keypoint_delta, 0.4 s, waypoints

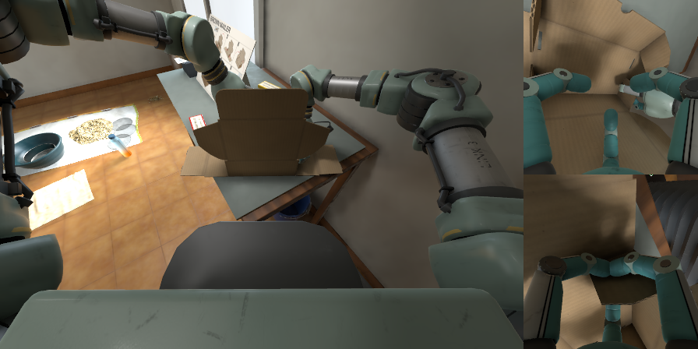R 116 461 391, -3 91 -42, -58 -36 -73, 1, tips 0 -7 131, 6 2 131, -8 9 132. L -40 341 461, 44 89 8, 51 -32 80, 48, tips 0 32 132, 28 -16 132, -28 -16 133. Base. Head 0 54. Camera 495, 0 81 59, 100 0 0

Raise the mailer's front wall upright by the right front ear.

R500500500497499497502502504t500509494i487495490m512486490 L483527542505491514501501510t500500500i500500501m500500500 B500500500 E499500
